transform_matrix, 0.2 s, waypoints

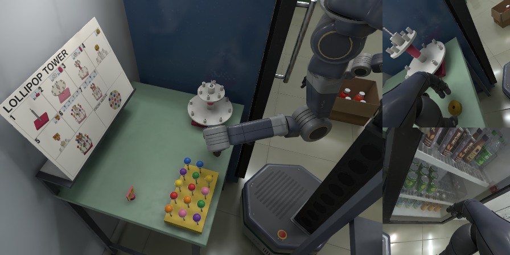R 201 -199 811, 0 0 -100, 100 0 0, 96, tips 15 -12 123, 21 106 124, 4 106 125, -13 107 122, -28 104 102. L 265 361 838, 0 -1 -100, -72 70 0, 43, tips 15 -18 124, 24 -75 125, 6 -76 125, -10 -40 66, -21 -39 59. Base. Camera -102 799 1652, 48 -41 -78, -66 -75 -1
right matrix: -0.005 1.000 -0.003 0.201 1.000 0.005 -0.003 -0.199 -0.003 -0.003 -1.000 0.811; gripper: 0.096; thumb: 0.015 -0.012 0.123; index: 0.021 0.106 0.124; middle: 0.004 0.106 0.125; ring: -0.013 0.107 0.122; little: -0.028 0.104 0.102
left matrix: -0.699 -0.715 -0.003 0.265 -0.715 0.699 -0.007 0.361 0.007 -0.003 -1.000 0.838; gripper: 0.043; thumb: 0.015 -0.018 0.124; index: 0.024 -0.075 0.125; middle: 0.006 -0.076 0.125; ring: -0.010 -0.040 0.066; little: -0.021 -0.039 0.059
base: 0.000 0.000 0.000

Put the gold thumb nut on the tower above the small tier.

right matrix: -0.005 1.000 -0.003 0.201 1.000 0.005 -0.003 -0.199 -0.003 -0.003 -1.000 0.810
left matrix: -0.700 -0.714 -0.004 0.264 -0.714 0.700 -0.005 0.361 0.007 0.000 -1.000 0.823; gripper: 0.034; thumb: 0.015 -0.023 0.124; index: 0.024 -0.070 0.125; middle: 0.006 -0.071 0.125; ring: -0.010 -0.041 0.065
base: 0.001 0.001 -0.001
